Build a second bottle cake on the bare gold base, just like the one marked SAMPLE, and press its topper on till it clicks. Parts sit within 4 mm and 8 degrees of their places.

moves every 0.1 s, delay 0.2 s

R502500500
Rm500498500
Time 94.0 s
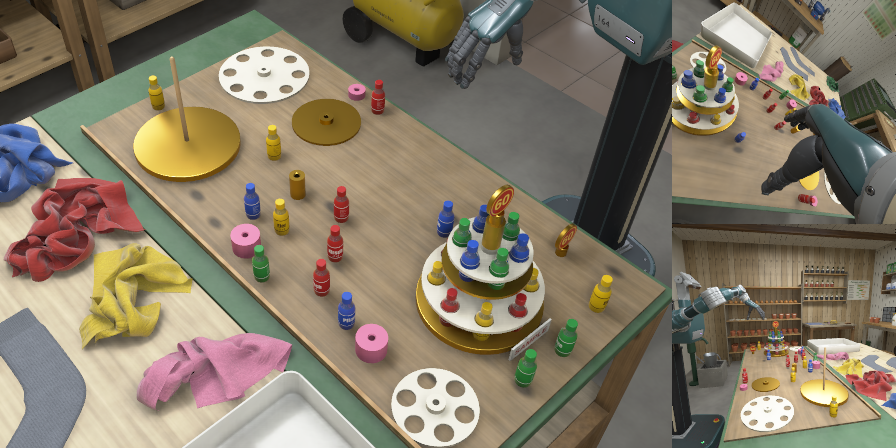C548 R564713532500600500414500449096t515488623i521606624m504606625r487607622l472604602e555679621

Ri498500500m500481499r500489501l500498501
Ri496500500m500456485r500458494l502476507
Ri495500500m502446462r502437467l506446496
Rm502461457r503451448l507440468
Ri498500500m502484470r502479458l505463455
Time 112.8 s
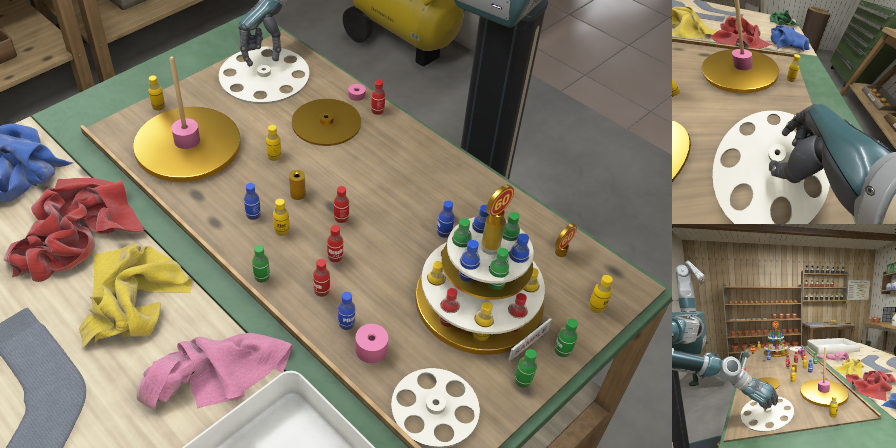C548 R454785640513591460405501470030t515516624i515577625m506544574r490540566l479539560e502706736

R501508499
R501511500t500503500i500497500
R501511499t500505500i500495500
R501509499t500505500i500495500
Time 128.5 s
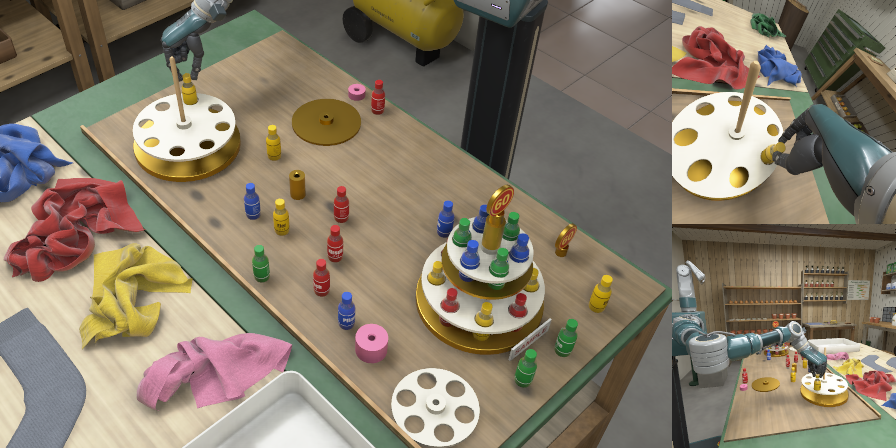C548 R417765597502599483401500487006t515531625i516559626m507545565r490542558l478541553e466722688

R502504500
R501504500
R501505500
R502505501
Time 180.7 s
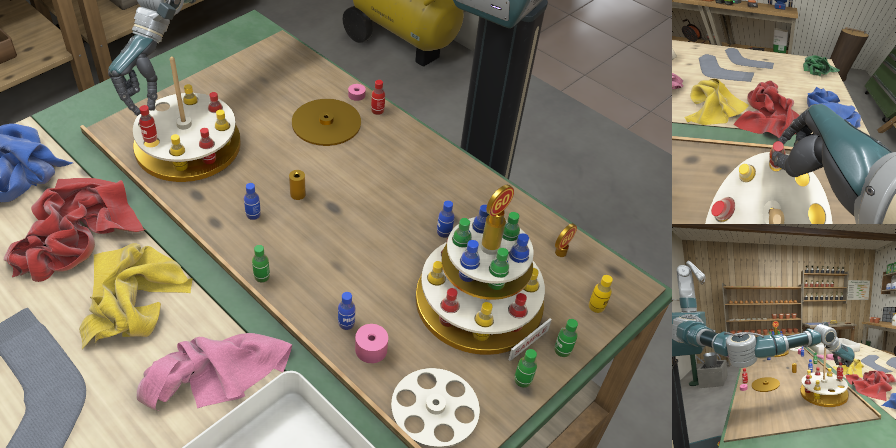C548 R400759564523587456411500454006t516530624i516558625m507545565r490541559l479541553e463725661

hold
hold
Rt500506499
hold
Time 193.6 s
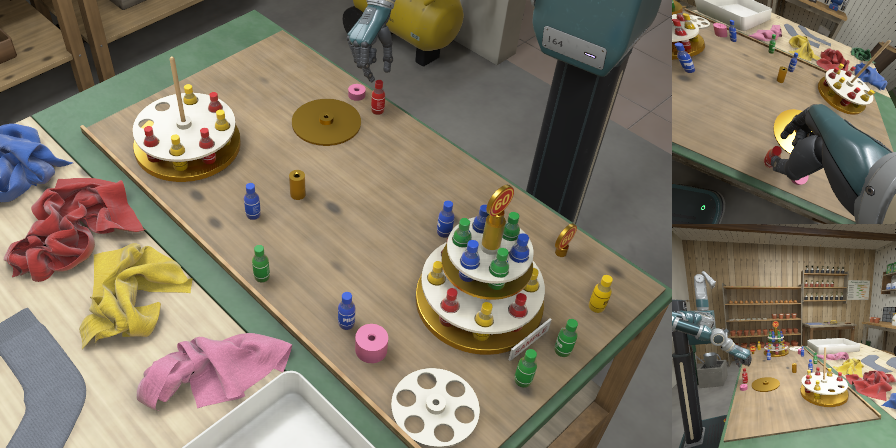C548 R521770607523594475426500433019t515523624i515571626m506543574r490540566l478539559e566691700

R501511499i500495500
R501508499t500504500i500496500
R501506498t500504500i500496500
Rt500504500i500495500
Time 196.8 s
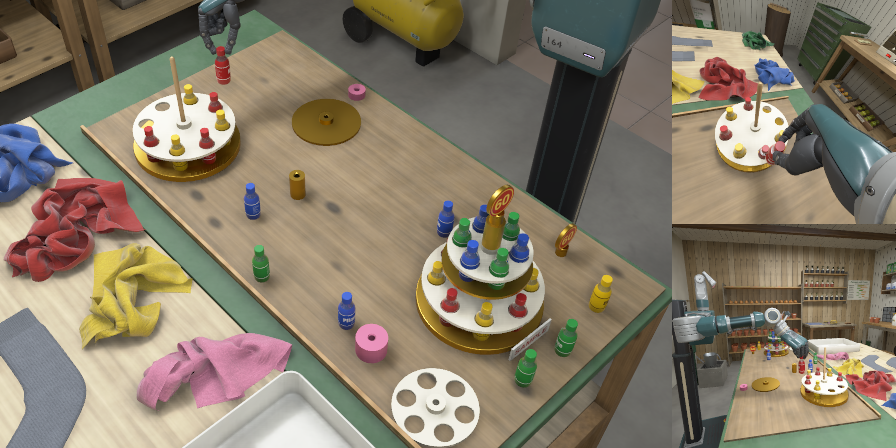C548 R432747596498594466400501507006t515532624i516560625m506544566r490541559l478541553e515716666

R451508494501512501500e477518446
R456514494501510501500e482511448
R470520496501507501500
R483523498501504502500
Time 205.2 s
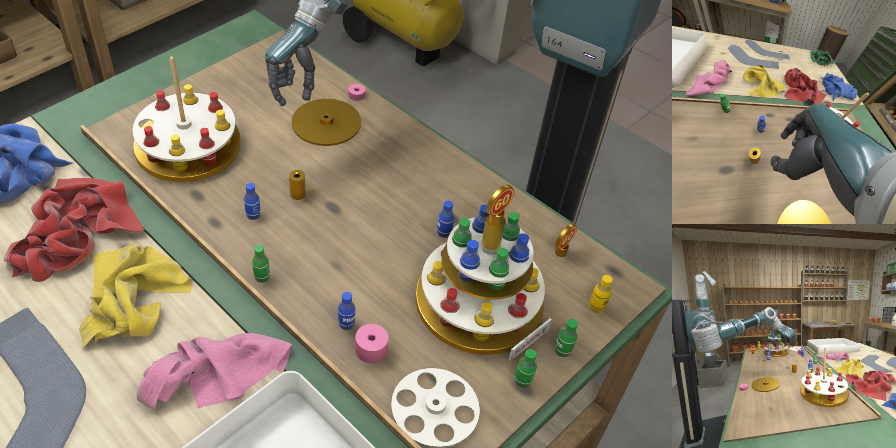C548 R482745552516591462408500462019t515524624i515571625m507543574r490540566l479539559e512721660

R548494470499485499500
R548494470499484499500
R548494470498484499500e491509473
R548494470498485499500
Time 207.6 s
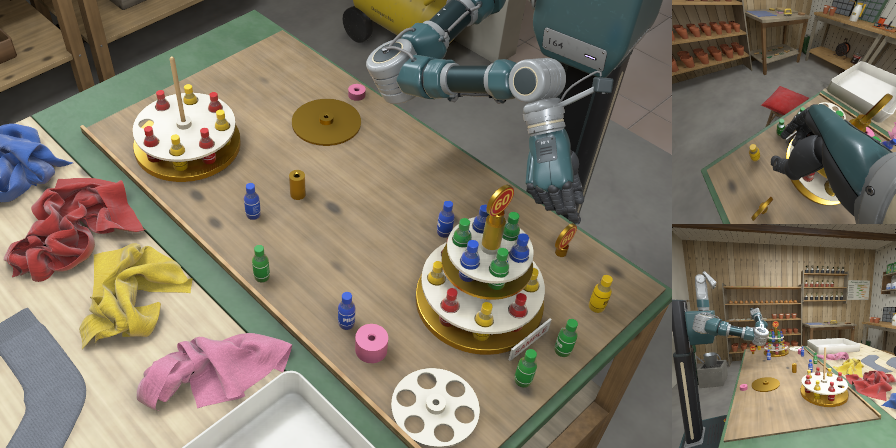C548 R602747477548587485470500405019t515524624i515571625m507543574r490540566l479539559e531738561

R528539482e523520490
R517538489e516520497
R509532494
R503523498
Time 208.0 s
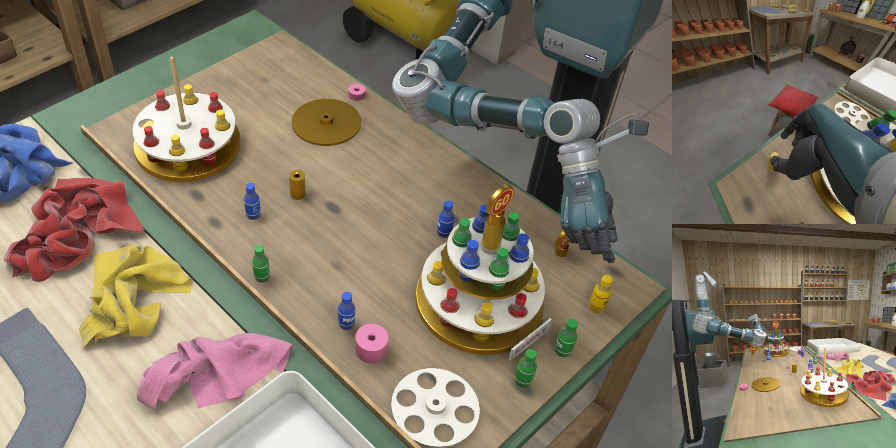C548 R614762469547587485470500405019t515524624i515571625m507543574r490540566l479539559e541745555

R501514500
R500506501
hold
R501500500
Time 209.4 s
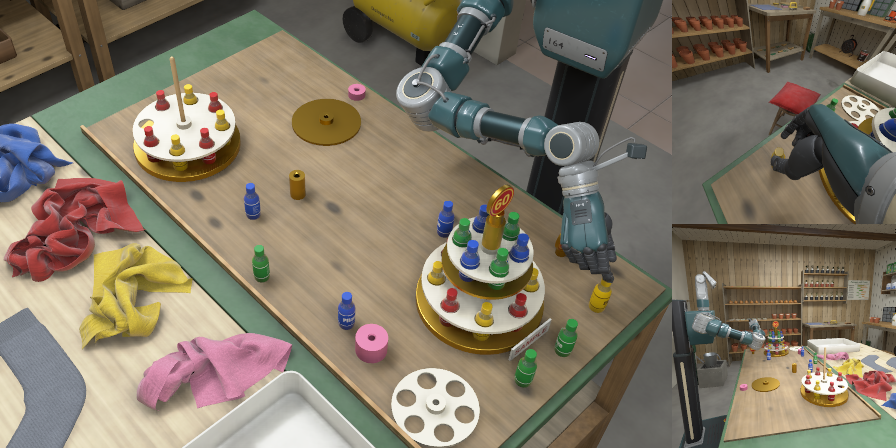C548 R615769468548587485469500405019t515524624i515571625m507543574r490540566l479539559e542749557

R501510500
R501513500t500503500i500498500
R501513501t500505500i500496500
R500510501i500496500
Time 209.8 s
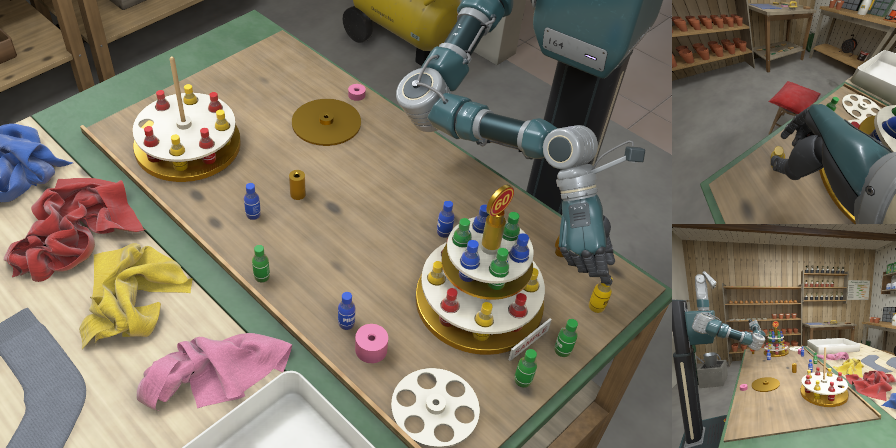C548 R615772468547587485470500405018t515524624i515571625m507543574r490540566l479539559e542750558

R500508500t500504500i500496500
R501506500t500504500i500496500
Rt500504500i500495500
Rt500504500i500495500
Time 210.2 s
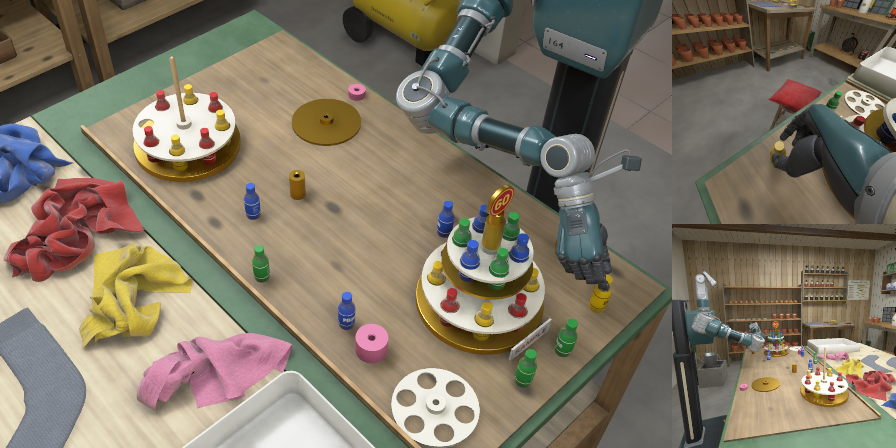C548 R614776468547587485469500405011t515529624i515566625m507543574r490540566l479539559e543752558

Rt500504500i501495500
Rt500501500i500498500
Rt500505498i501495498m500500499r500500499l500500499
Rm500500497r500500497l500500497
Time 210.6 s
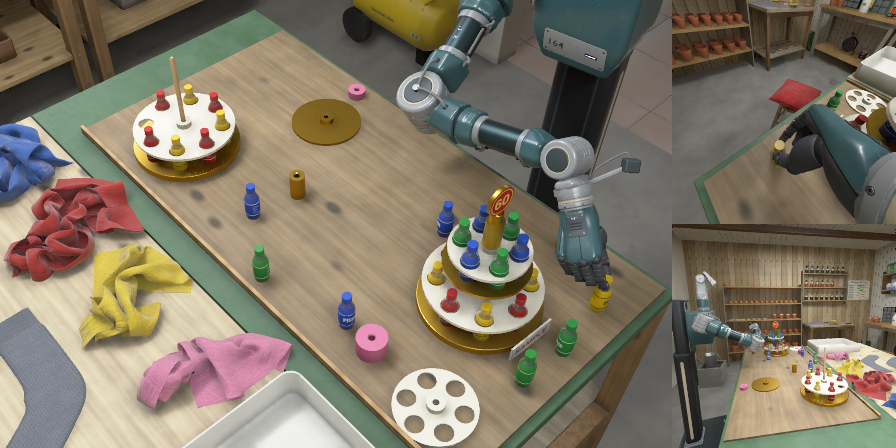C548 R615777468548587485469500405006t515532625i516562626m507543574r490540566l479539559e543752558

R501499501t500507498i501493498
R500494502m500500497r500500497l501501497
R498486504t501507499m500500497r500500497
R495474508m500500497l500501498
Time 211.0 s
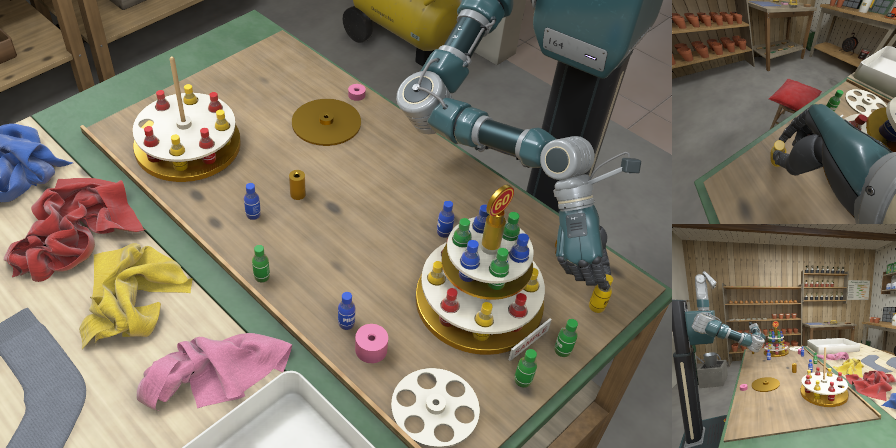C548 R615777468548587485470500405005t515533624i516561625m507543571r490540563l478539557e542752558

R491463513m500500497r500501498l500500498e488486501
R485455517t501507498i501493498m500500497l500501498e483482504
R480453519500501500500e480478506
R474454521501504500500m500501498r499501498e479478509
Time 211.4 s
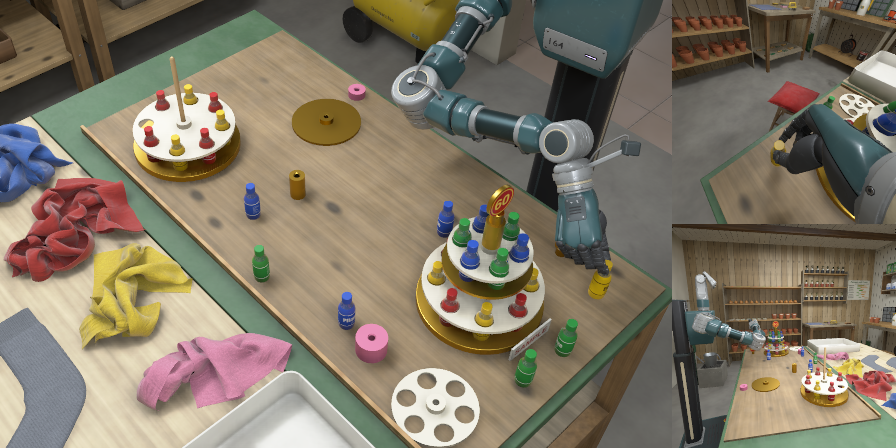C548 R612767471548587484469500405005t515533625i516561625m507544568r490540560l479540554e539748559

R470457523501508500500
R465462524500510500500
R461467525500511500500
R457473525501511500500
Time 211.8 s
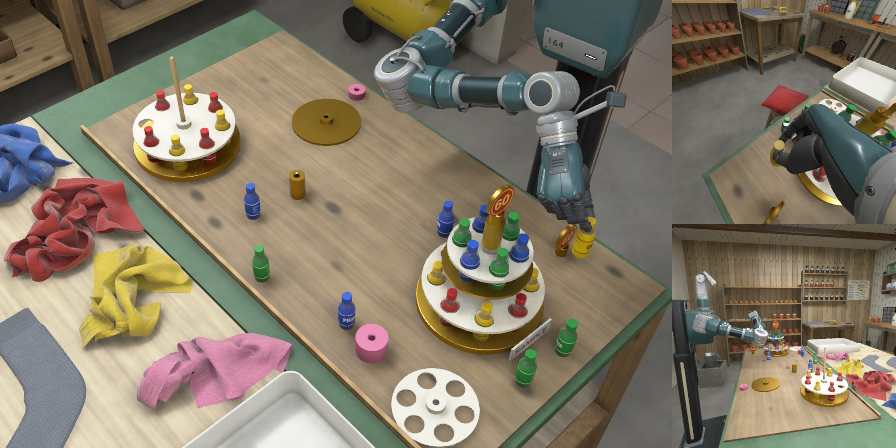C548 R601748479547587482464500407005t515533624i516561625m507544565r490542558l479541553e530739562

R454476525501511500500e476490527
R452481525500512500500e478494530
R452484524500513501500
R451487523501513501500
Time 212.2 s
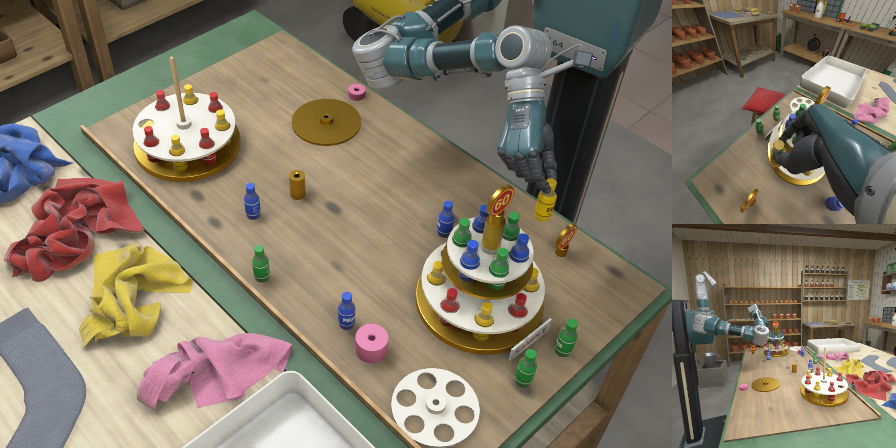C548 R581735491543586474447500415005t515533624i516561625m507545565r490542558l478541553e517733575

R450489523501513500500
R450492523500514500500
R450492523500514500500
R450492522501514501500
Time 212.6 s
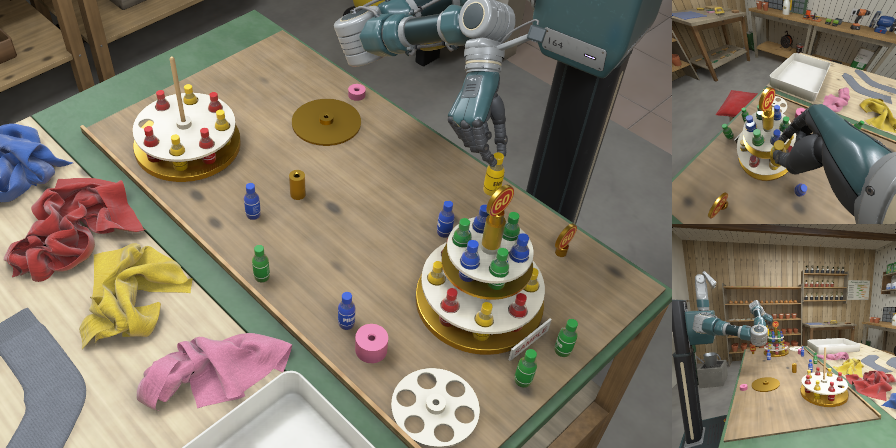C548 R559730500537586466432500427005t515533624i516561625m507545565r490542558l478541553e509730590

R450492522501514501500e491498533
R450492522500514500500
R450492521500515500500
R449492521500515500500
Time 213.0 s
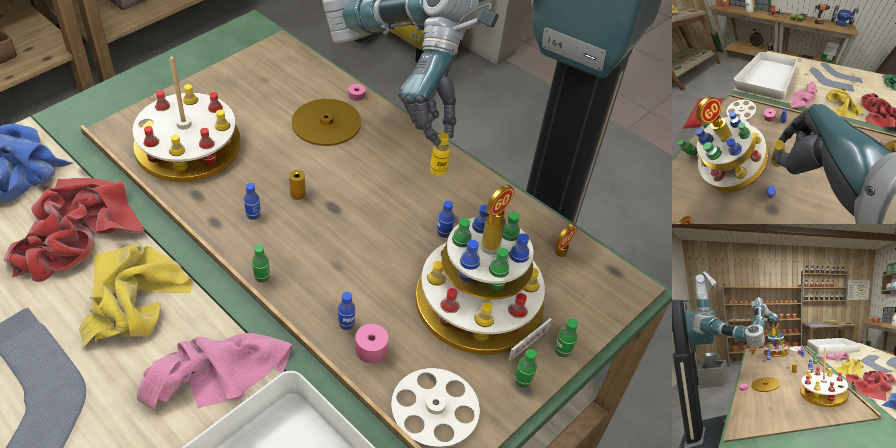C548 R537727509529587459418500442005t515533624i516561625m507545565r490542558l478541553e505729604

R450492521500515501500
R450493522500515501500
R450492522500515501500
R450493522500514500500
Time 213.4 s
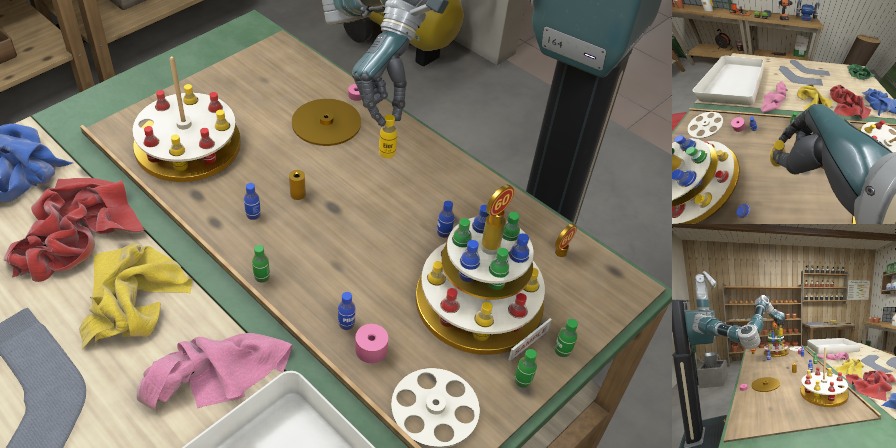C548 R514724517520587454408500461005t515533624i516561625m507545565r490542558l478541553e503726616

R451493522501514500500
R451494523501514500500
R451494523500514501500
R451495524500514501500
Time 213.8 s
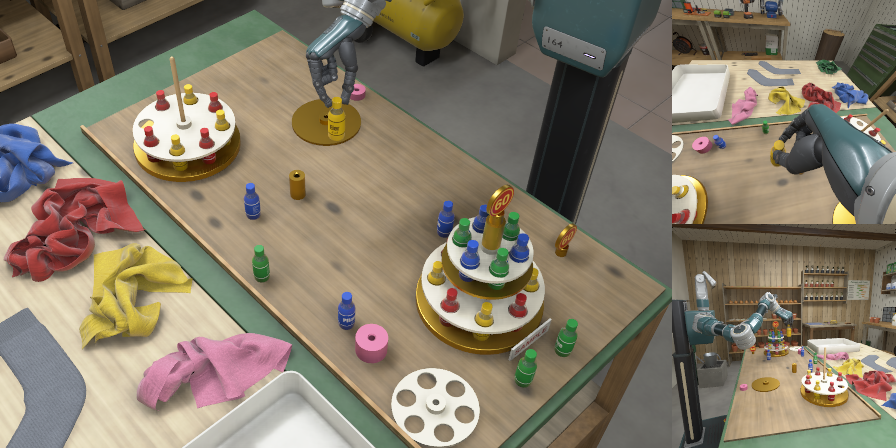C548 R495721525511587451402501478005t515533624i516561625m507545565r490542558l478541553e503724623

R451496524500514501500
R451497525500513500500
R452498526500513500500t502507498
R452499527500513501500
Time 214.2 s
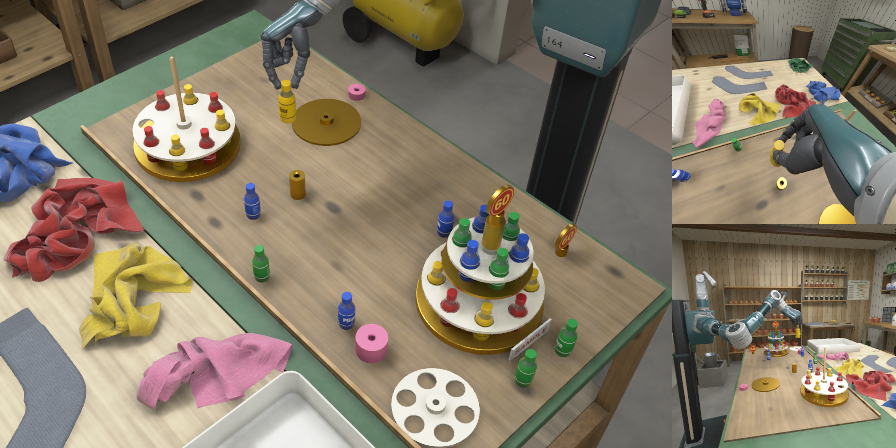C548 R470720536500587450400500500005t515533624i516561625m507545565r490542558l478541553e503722630

R453501527500512501500
R453502528500511501500
R454503528500511501500
R454506529500509501500
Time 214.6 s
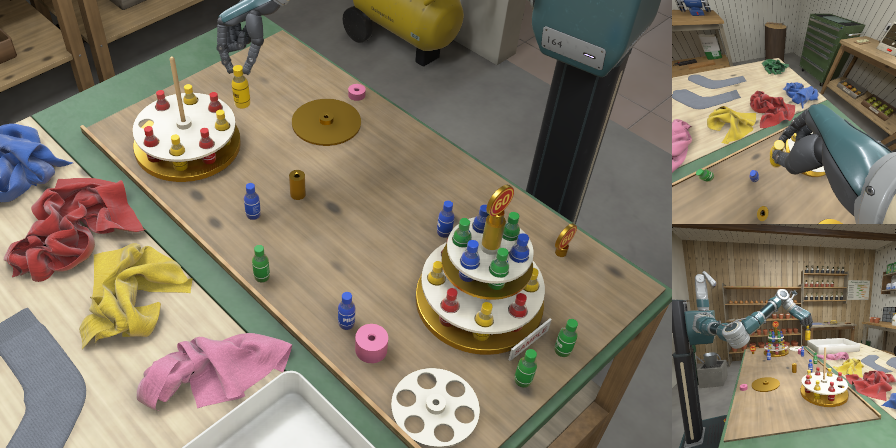C548 R449720547492587451402501518005t516533624i516561625m507545565r490542558l478541553e503721633

R454508529500507500500
R454510529500505500500
R456513529
R457518529
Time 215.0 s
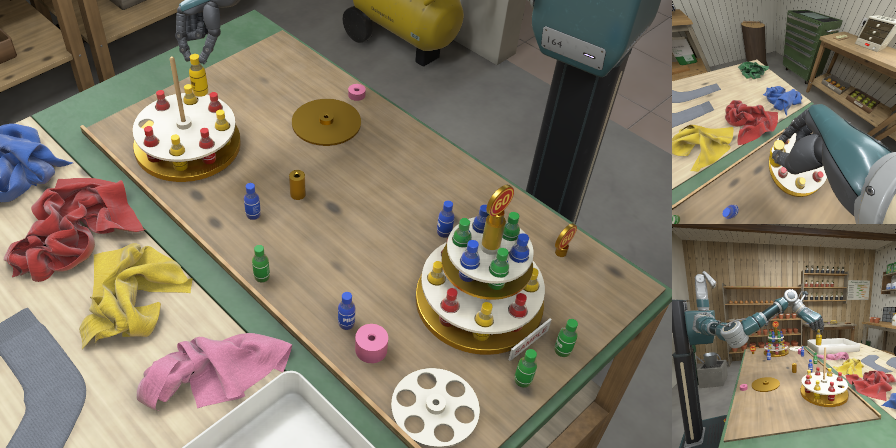C548 R428723559486587452404501529005t516533624i516561625m507545565r490542558l478541553e503720634

R459523528
R462529525
R466535523
R473542519
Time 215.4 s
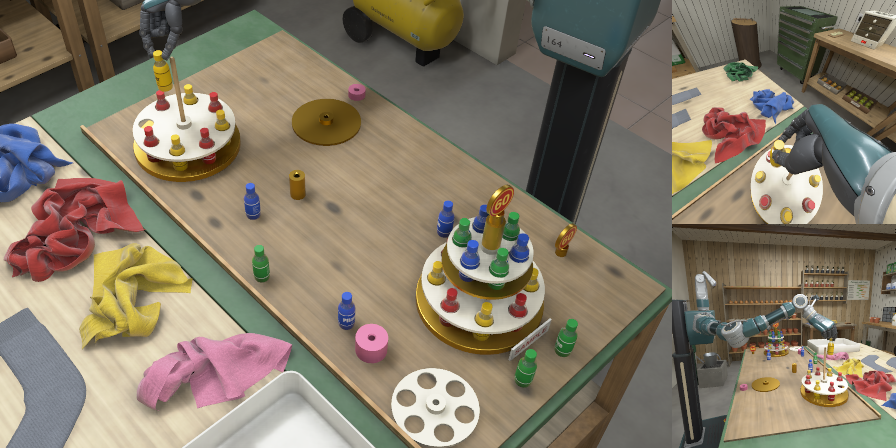C548 R409732571486587453405501530005t516533624i516561625m507545565r490542558l478541553e503721632

R480545514
R489542509
R496535505
R500524502
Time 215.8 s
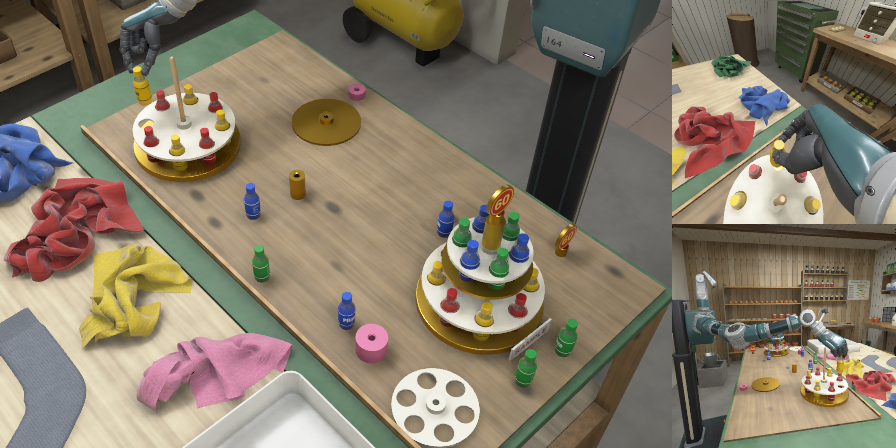C548 R398749578486587453405501530005t516533624i516561625m507545565r490542558l478541553e503725629

R502514501
R502506500
hold
hold
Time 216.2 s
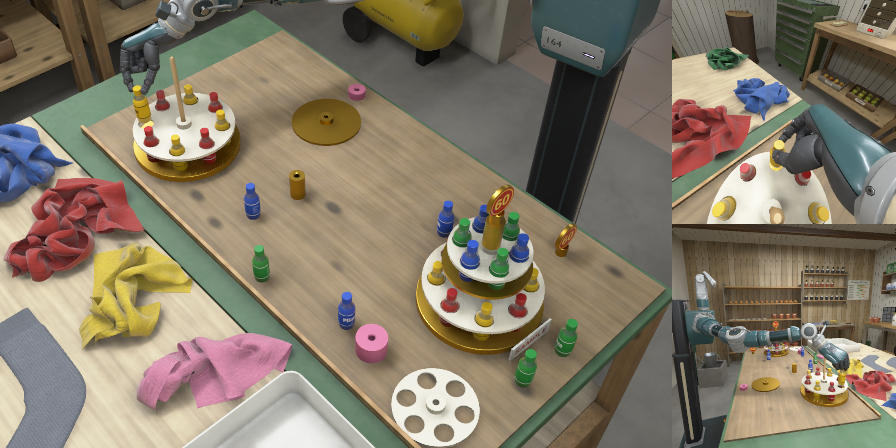C548 R397759579485587453405500530005t516533624i516561625m507545565r490542558l478541553e504727629

R503498500
hold
hold
Rt500507498
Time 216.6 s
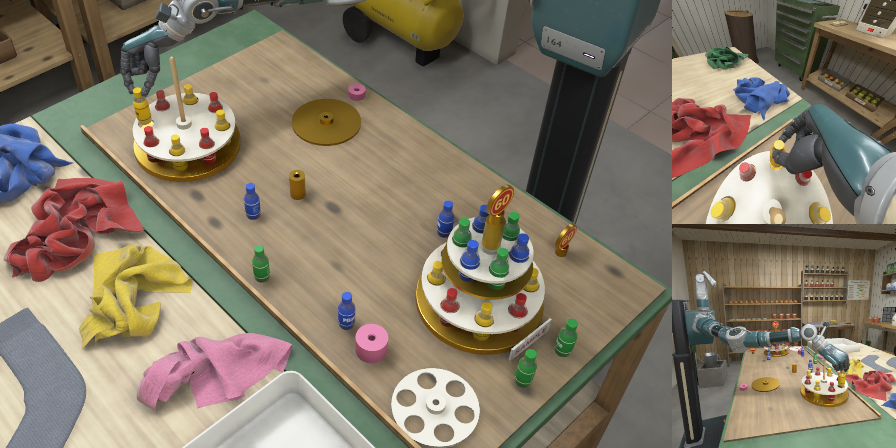C548 R396759579485587453405500530005t516533624i516561625m507545565r490542558l478541553e503727629

hold
hold
hold
hold
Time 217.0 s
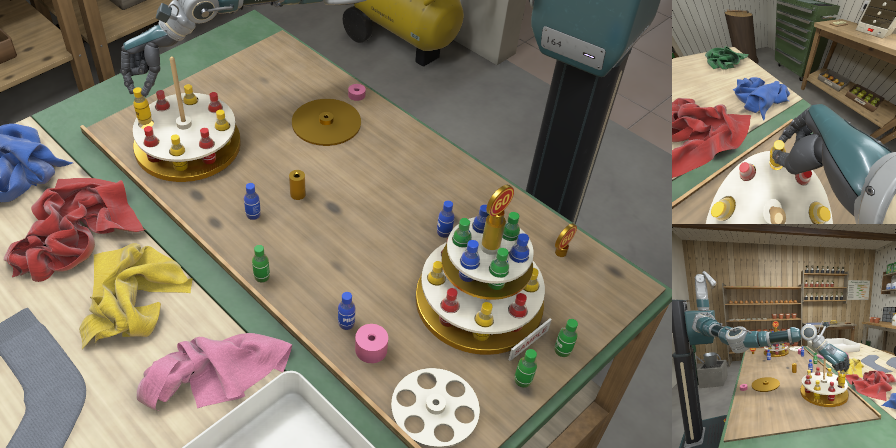C548 R396759579485587453405500530005t516533624i516561625m507545565r490542558l478541553e504727629

R504498500e500504497
R504497500
hold
R502498500
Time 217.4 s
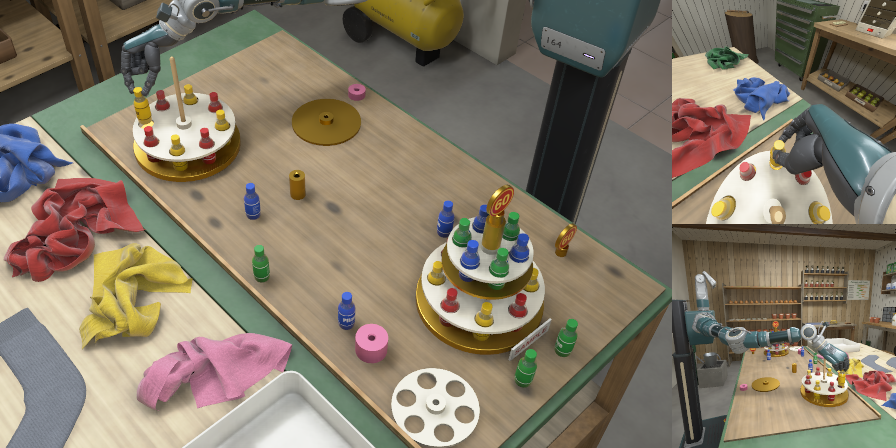C548 R397759579485587453405501530005t516533624i516561625m507545565r490542558l478541553e504728629

hold
hold
R502499500
R501499500
R501500500
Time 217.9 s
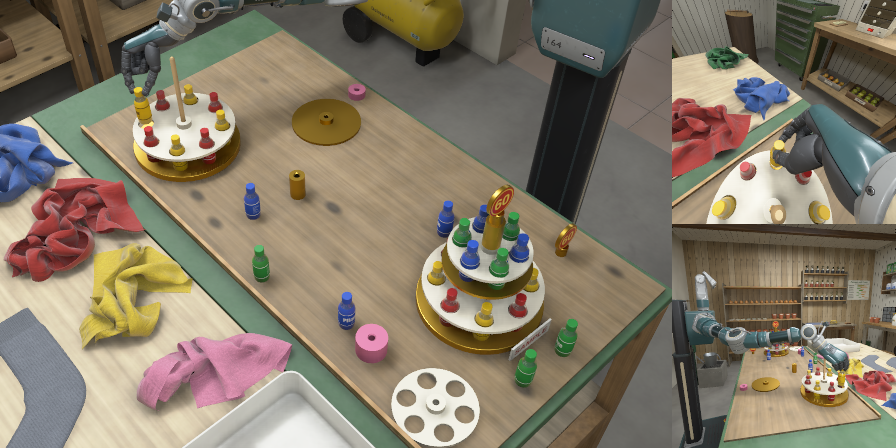C548 R397759579485587453405500530005t516533624i516561625m507545565r490542558l478541553e504728629

R502502500
R503503501
R503504501
R502504501
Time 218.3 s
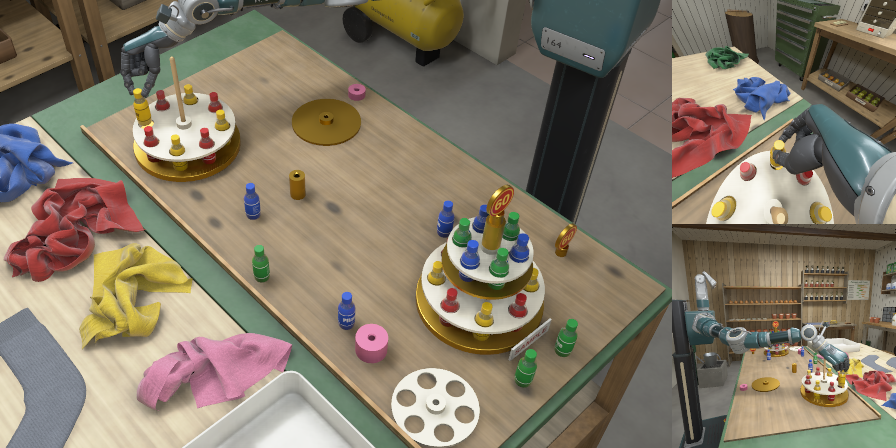C548 R397760579485587453405500530005t516533624i516561625m507545565r490542558l478541553e504729629

R502504500
R503504500500500501500
R503504500
R503504501
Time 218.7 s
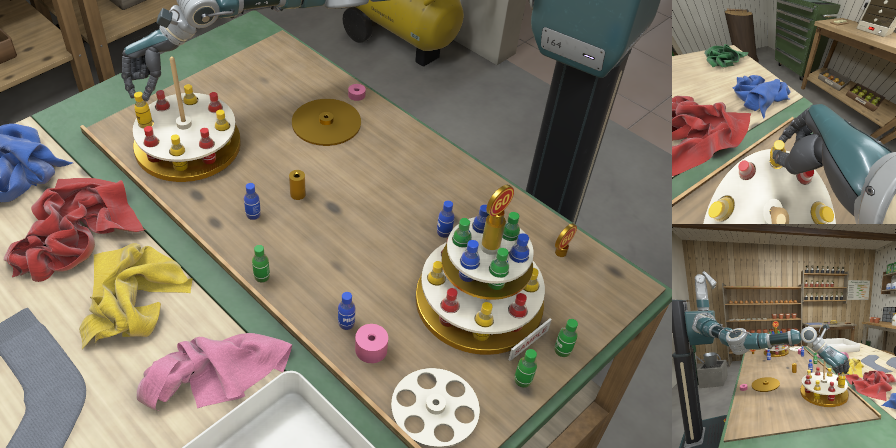C548 R397762579485587453405500530005t516533624i516561625m507545565r490542558l478541553e504730629

R503505500
R503505500499500501500
R503504500
R503504501
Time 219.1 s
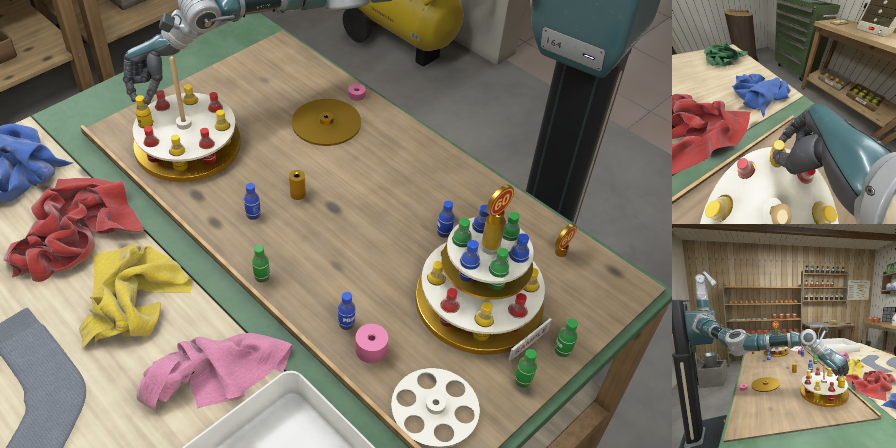C548 R397765579484587452405499530005t516533624i516561625m507545565r490542558l478541553e504731630

R503504501
R502505500500500501500
R502504500
R503505500
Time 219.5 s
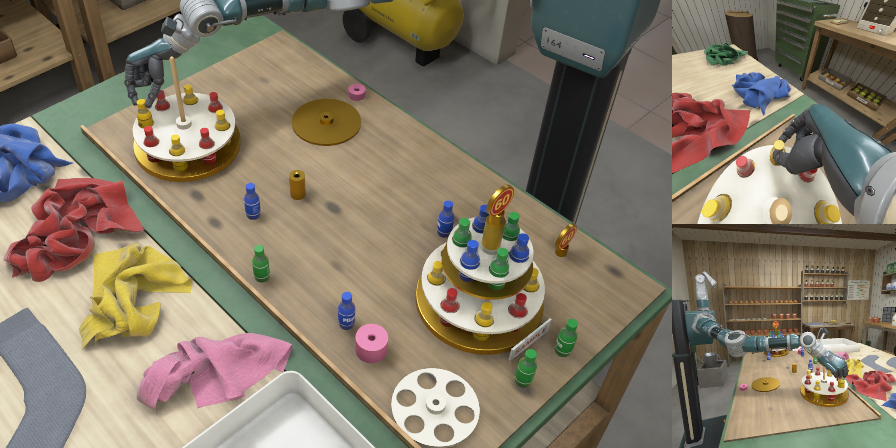C548 R397767579484586452405499530005t516533624i516561625m507545565r490542558l478541553e504732631

R503504501
R502504501
R502504500
R503505500
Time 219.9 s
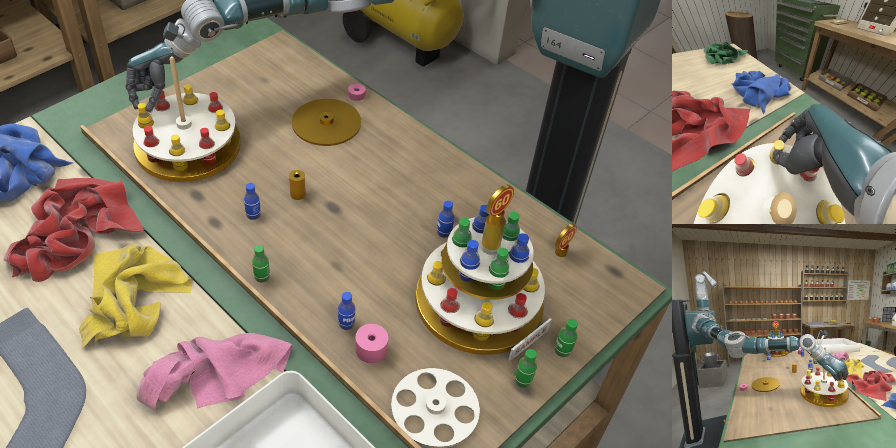C548 R397769579483586452405498530005t516533624i516561625m507545565r490542558l478541553e505733631

R503505500t500505499i501495499
Rt500502500i500498500
R502501500t500499500i500501500
Rt500499500
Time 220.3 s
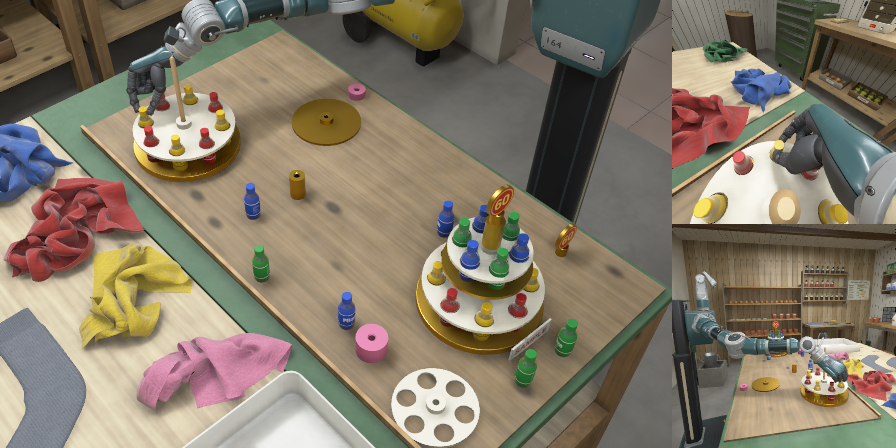C548 R397772579483586452405499530006t516533625i516562626m507545565r490542558l478541553e505734631

Rt500498500i500502500
Rt500498500i500502500
Rt500494500i499505500m500500501r500500501l500500501
Rt500493500i500506500m500500502r500498503l500500502
Ri500505500m500497505r501497504l501498505
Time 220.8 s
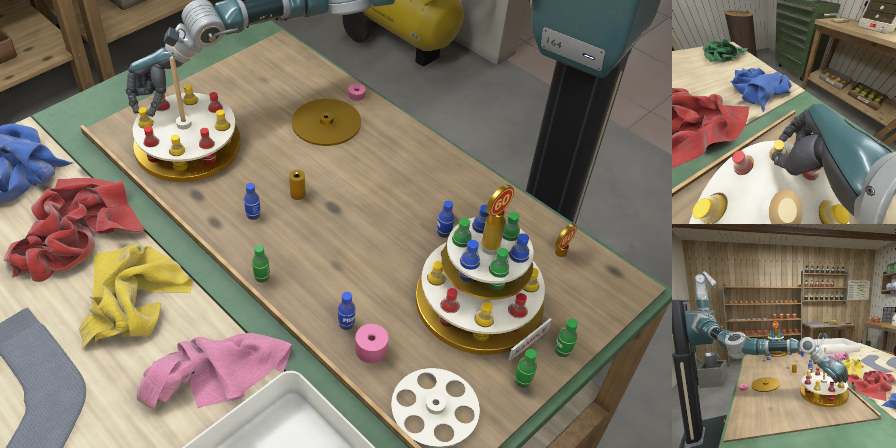C548 R397772579483586452405499530011t516529625i516565626m507545565r490542558l478541553e505734631

Rm500498505l501498504
Rm499500506r500500502
R502496500r500500502l500500502
R502490500l500500502
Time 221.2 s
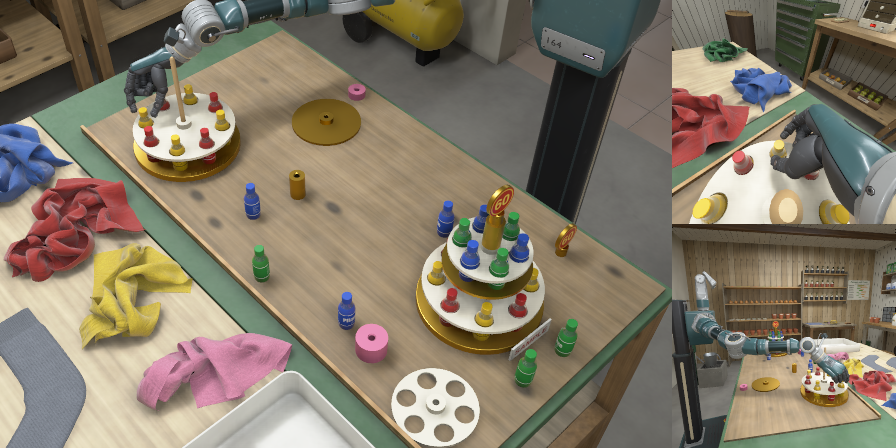C548 R397772579483586452405499530018t515524625i516570626m507543571r491539563l479539558e505734631

R503480500500499500500r500500502
R503467500500498500500m500500501r500501501
R503456499501495500500
R503447498501490500500r500501501
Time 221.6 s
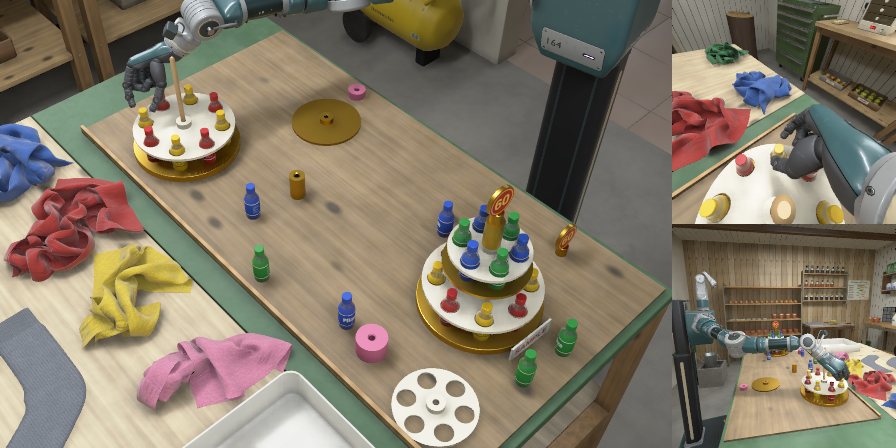C548 R397765579484586452404499529018t515524625i516571626m506543574r490539565l479539559e504731631

R505443497501486500500t499496500i499504500
R509443495501484499500t499490500i499509500
R516448489502483499500t500485500i500514500
R525456482502482500500t500483500i500516500
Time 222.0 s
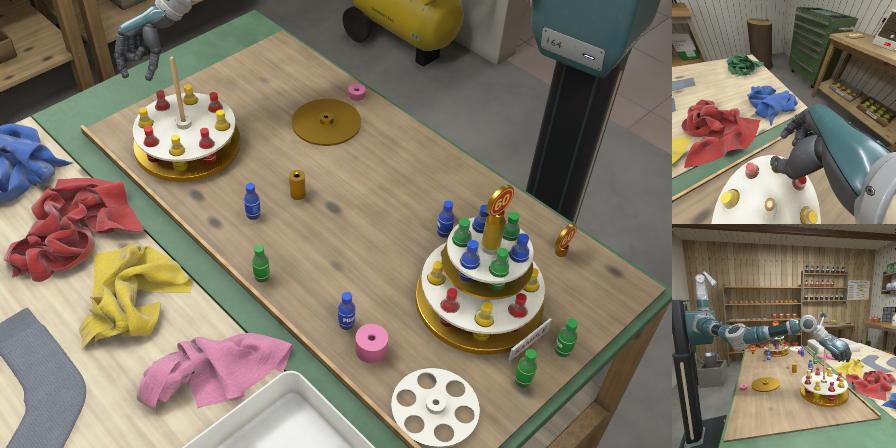C548 R399742577493587451401499512025t515520625i515575626m506543574r490540566l479539559e503721628

R533468476502482501500
R540481472502482500500i500505499
R545493469502481500500
R546501467501481500500
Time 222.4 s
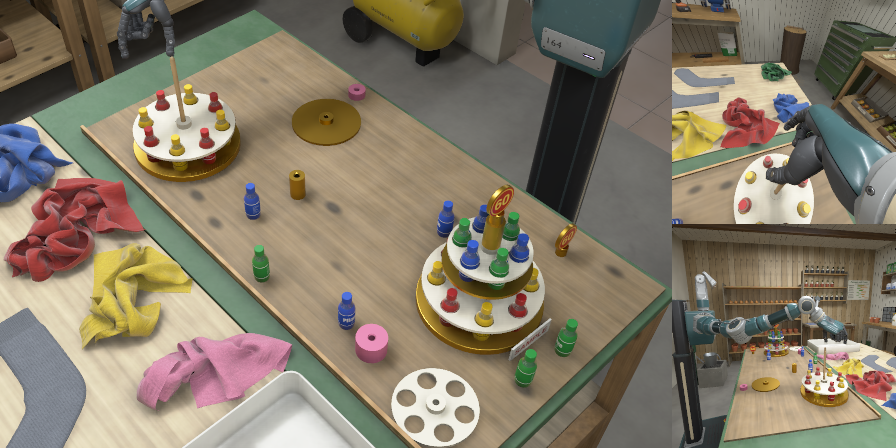C548 R409729570504588454401499489048t515504625i515590626m506543574r490540566l479539559e502717627

R546508467501481500500e502516505
R545515468502482500500
R540524471502483500500
R532535477501485500500
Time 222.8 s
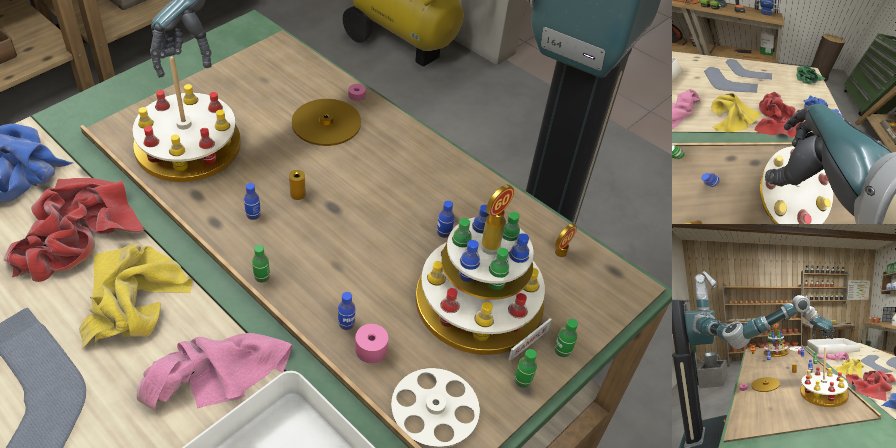C548 R430731555517590460408499460049t515503625i515590625m506543574r490540566l479539559e503723632

R523540483500488499500
R514538491500492499500
R507530496500495500500
R503520499
